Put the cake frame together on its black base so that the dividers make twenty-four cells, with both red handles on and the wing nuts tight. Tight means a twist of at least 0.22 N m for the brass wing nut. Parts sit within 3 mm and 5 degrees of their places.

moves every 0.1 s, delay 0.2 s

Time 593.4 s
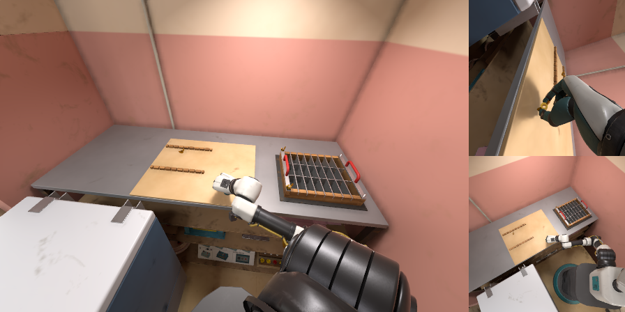C540 R489649370503587549407484534006t514530624i516559625m506544568r490541560l479540554e572619290 E455538

R500497503483503506500
R500497503483504505500
R500498503483504505500
R500499502484503505500
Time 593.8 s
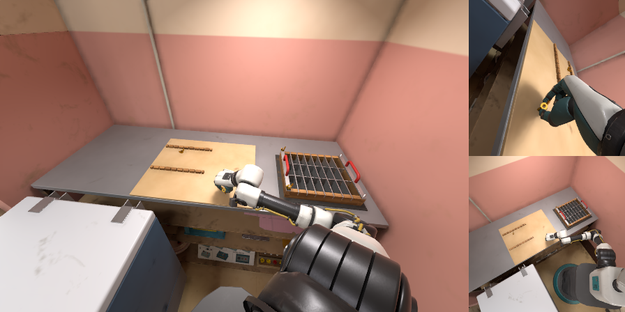C540 R489649371497596526410486542006t514530624i516559625m506544568r490541560l479540554e577609301 E455538

R500498503484504506500
R500498503483504506500
R501499503483504506500
R501500502483503505500
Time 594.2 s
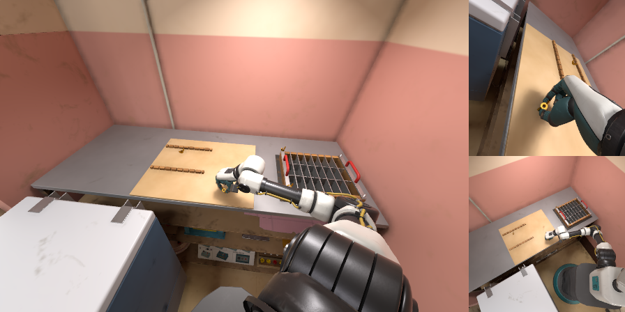C540 R489649371490599503414490550006t514530624i516559625m506544568r490541560l479540554e578601309 E455538

R501500502483504505500
R500500502483504506500
R500500502484504506500
R500501502484503505500
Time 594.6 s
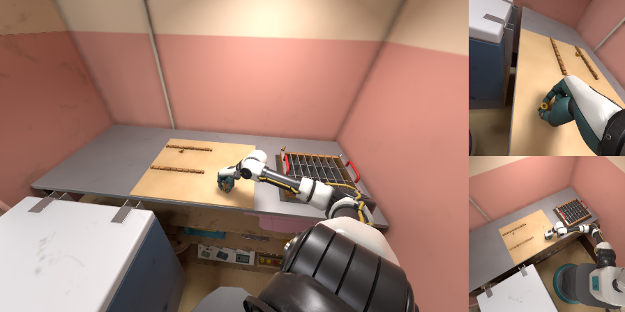C540 R489649371482596480417497556006t514530624i516559625m506544568r490541560l479540554e577597313 E455538

R501501502483503505500
R500501501484503505500
R500500500490502504500
hold
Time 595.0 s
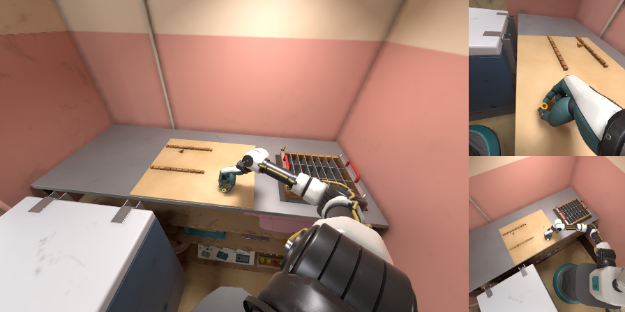C540 R489650372474587458420504560006t514530624i516559625m506544568r490541560l479540554e573599316 E455538

R500498499
hold
hold
hold
hold
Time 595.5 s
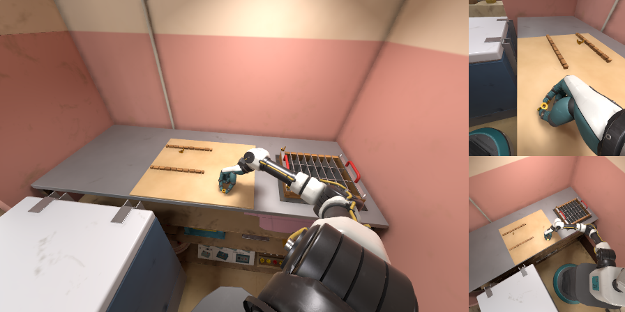C540 R489650372471584454420506560006t514530624i516559625m506544568r490541560l479540554e571599316 E455538

hold
hold
hold
R500498498
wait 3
R499500499500500499500
R499501499499500498500
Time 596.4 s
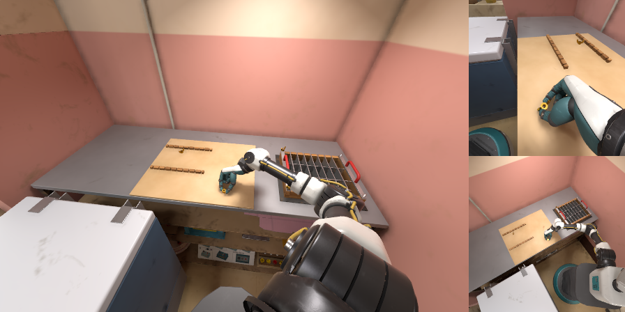C540 R489650372471584454420506560006t514530624i516559625m506544568r490541560l479540554e572599316 E455538

R499502499
R499501499499501499500
hold
R500499499500500499500t501503500
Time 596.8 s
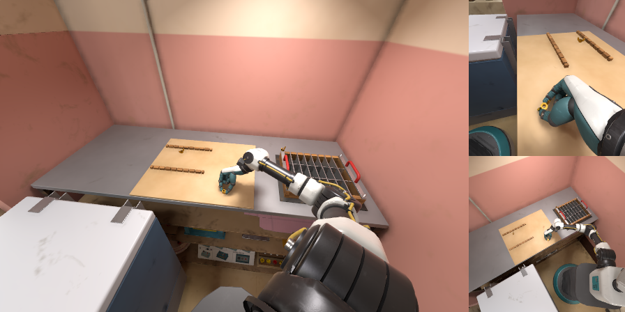C540 R489651372472584453421508560006t514530624i516559625m506544568r490541560l479540554e571601316 E455538

Rt500501500i500499500
Rt500499500i500501500
Rt500497500i500504500
Rt500495500i499506500
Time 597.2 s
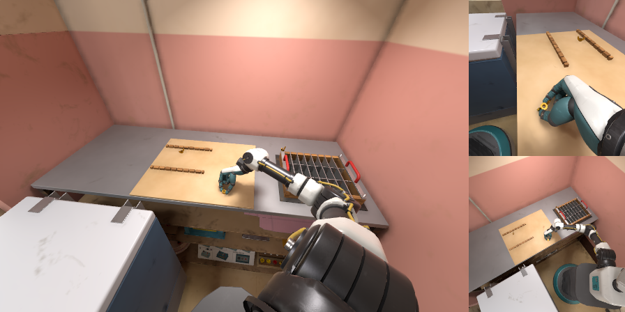C540 R489651372473584453421509561008t514529624i516559625m506544568r490541560l479540554e570601316 E455538

Rt501488500i499517500m500500502r500500502l500500502
R499499499t501492500i499519500m500499503r500500503l500499503
Rt501496500i499518500m500500505r500500503l500498503
Ri499514500l500499503
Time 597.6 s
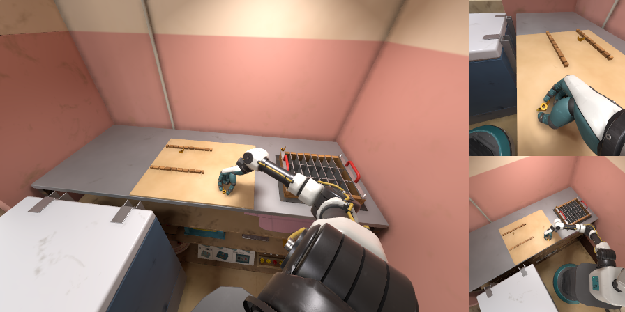C540 R489651372473584453421509561020t514521625i516567625m506544569r490541561l479540555e570601316 E455538

Rr500500502
Rm500500501
Ri499505501r500500502l500501501
Ri498503501m500500501r500499501
R499497499i498502501r500499501
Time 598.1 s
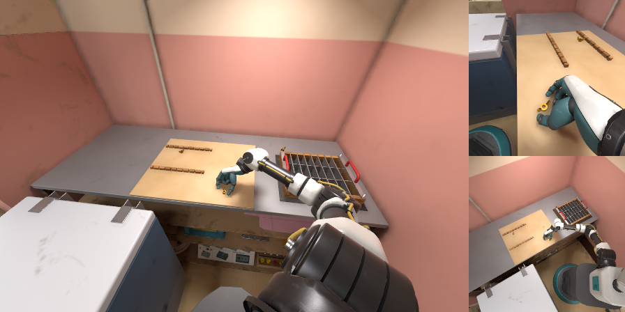C540 R489651372473584453421508561028t515519625i516579624m506544574r490541565l478539559e570601316 E455538

R499494499i498502501
R499490499i499500501
R499487499500499500500i501495500
R499485498502497500500i501494500
R499484498504493500500
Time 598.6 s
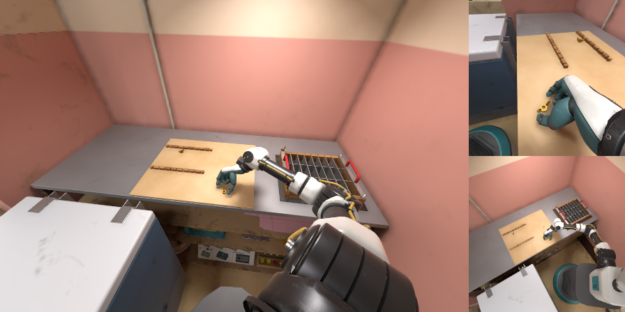C540 R489649372473584453421509561029t515519625i514581626m506544574r490540566l478539559e571599317 E455538

R499488498507489500500
R498493498509485500500
R498497498510484500500
R498497498510484500500
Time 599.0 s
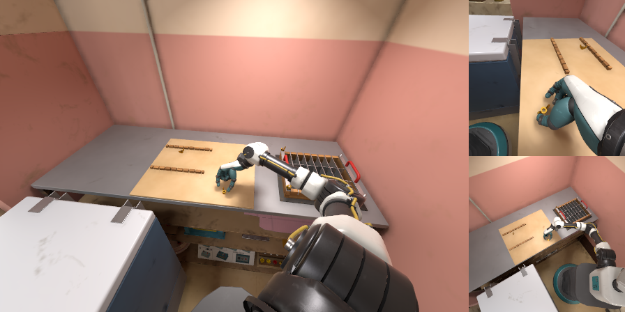C540 R489644371477586455416505554026t515519625i515575626m506544574r490540566l478539559e572596319 E455538

R499497498510484499500
R499496497510484499500
R499496497509484500500
R499497497509484500500
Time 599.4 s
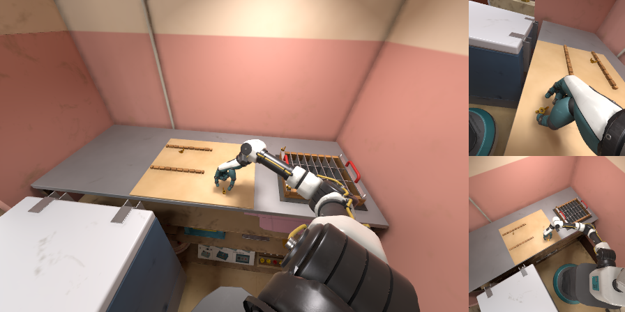C540 R489644371487592464406500533026t515519625i515575626m506544574r490540566l478539559e568599319 E455538

R499497497510484500500
R499497497510484500500
R499497497510483500500
R499497497510484499500
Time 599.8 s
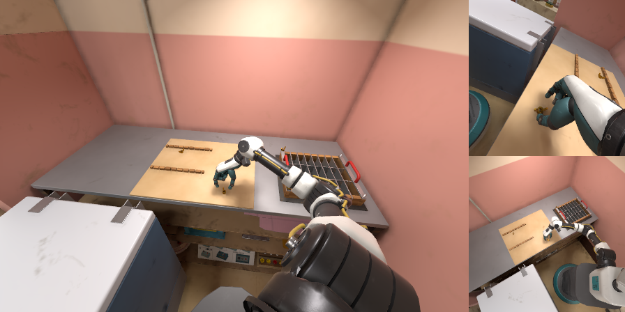C540 R489643371494597475401497511026t515519625i515575626m506544574r490540566l478539559e566600320 E455538

R499497497510484499500
R499497497510484500500
R499497497510484500500
R500497497509485500500
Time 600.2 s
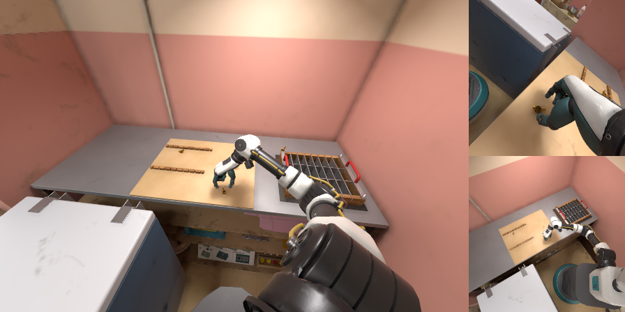C540 R489643371499599488401498487026t515519625i515575626m506544574r490540566l478539559e563602320 E455538

R500498497506490500500
R500498498
hold
hold
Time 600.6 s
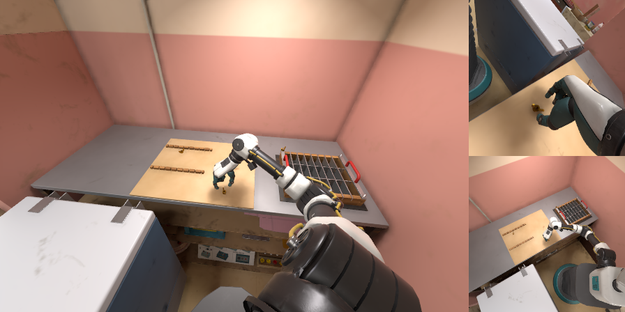C540 R489642371500600500405500468026t515519625i515575626m506544574r490540566l478539559e562603321 E455538

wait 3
Rt500499500i500501500
Rt500493501i501509501m499501511
Rt500482501i504519501m498509532
Rt500474499i507524499m498537546
Rt500477497i506518498m500558536
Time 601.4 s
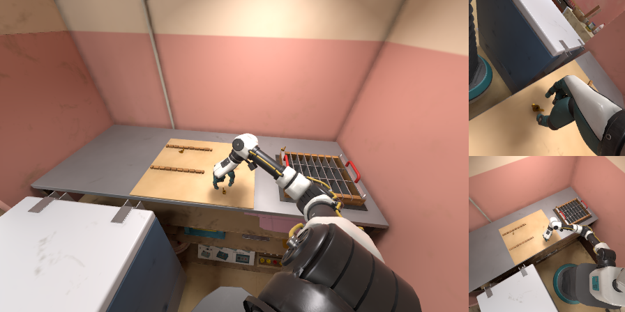C540 R489642370500600500405500467033t515515625i515581627m506543582r490540566l478539559e562603321 E455538

Ri505512497m502545516
Rm502528502
hold
Ri501503499
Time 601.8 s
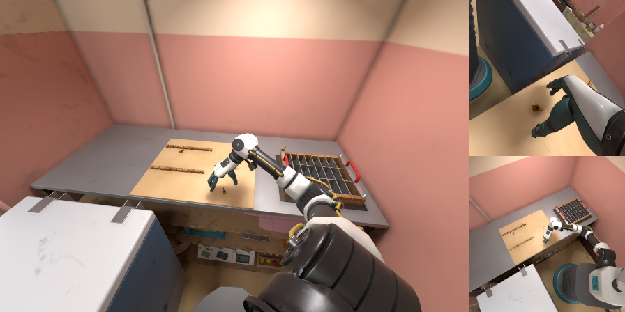C540 R489642370500600500405500467095t515490623i522604625m505595626r490540566l478539559e562603320 E455538

hold
hold
hold
hold
hold
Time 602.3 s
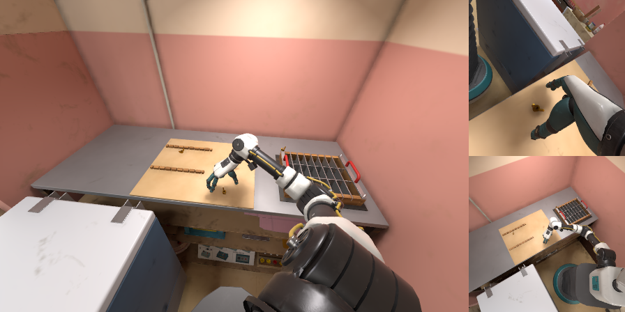C540 R489642370500600500405500467096t515488623i524604625m506606625r490540566l478539559e562603320 E455538

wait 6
R500504498t500515502i500491501m500491500
R501509498500499499500t500518502i500488501m500488500
R501507498t500515501m500488500
Rt500511500i500496498m500488500
Rt500512500i500494499m500488500
Rt500514500i500491500m500488500
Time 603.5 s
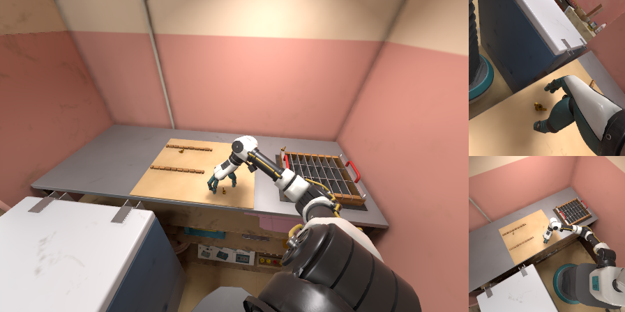C540 R490645370501600500406501466074t515504625i524592627m506595625r490540566l478539559e561604320 E455538

Rt500511500i500489500m500488500
R500500499t500509500i500490500m500488500
R500504499t500502500i500489500m500489500
R499509498t500502500i500489500m500495500
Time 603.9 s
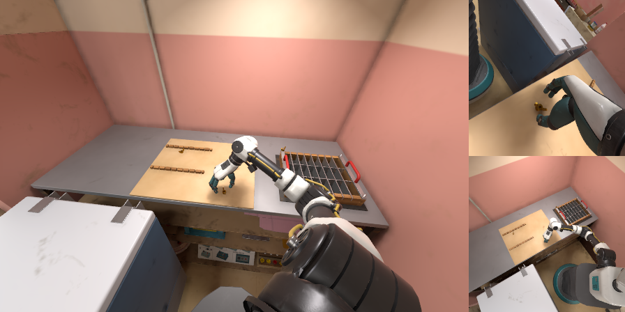C540 R490645370501600500406501466047t515519625i524582626m506579625r490540566l478539559e561604320 E455538

R499512498t500503500i500493500m500497500
R500512499t500503499i500498499m500498499
R500507499t501508498i500497499m500495499r500500498l501500498
Rt500501500i500499500m501500500r499500500l501500500
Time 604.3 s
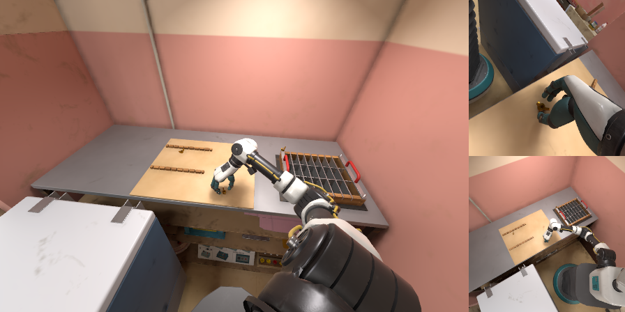C540 R490649370501600500406501467032t515523625i524569626m506570625r490540566l478539559e560606319 E455538

Rr500500501
Rt500501501i500496501m500496501r500500501
Rt500504500i500495500m500495500
Rt500505500i500493500m500495500
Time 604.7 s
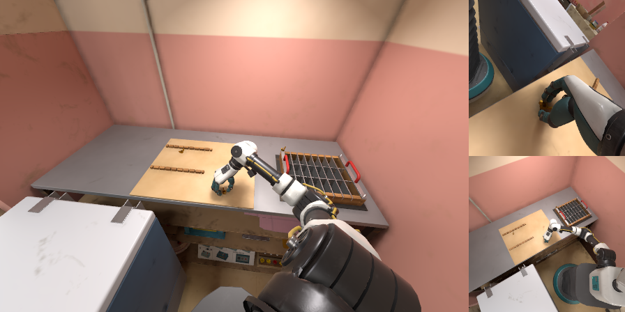C540 R490651370501600500406501467027t515527624i524568625m507568625r490540566l479539559e559607318 E455538

Rt500505500i500493500m500494500
Rt500504500i500494500
Rt500504500i500493500m500494500
Rt500499500i500493500m500499500
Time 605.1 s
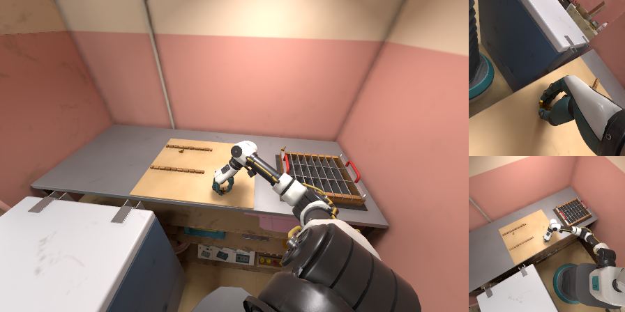C540 R490651370501600500406501467015t515531624i524561626m507561626r490540566l479539559e559607318 E455538

Rt500504499i499497499m500498499
Rt501509497i499498498m499496498r500500498l500500499
Rt501511497r500500497l500500497
Rr500500497
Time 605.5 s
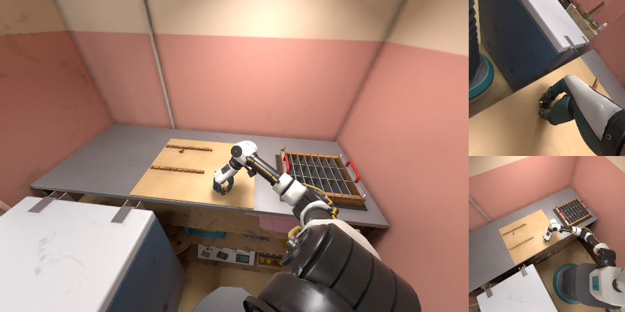C540 R490651370501600500406501467011t515531625i524555627m507558626r490540566l479539559e559607318 E455538

Ri499496499m500495498r500500497l501500497
Rr500500497
Rt500508498r500500497l501501498
Rr500500497l500500498
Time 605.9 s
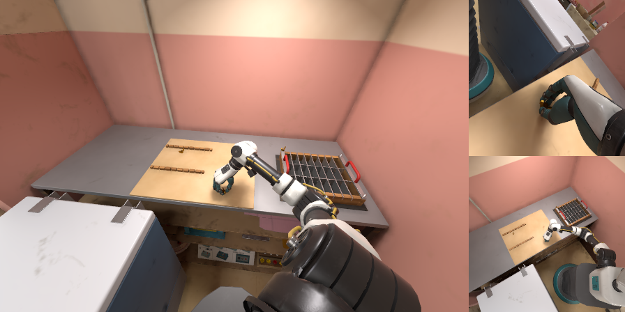C540 R490651370501600500406501467009t516534624i524556626m506559626r490540562l479539556e559607318 E455538

hold
R500495499m500494498r500501498l500500498
R500488499
R500477499
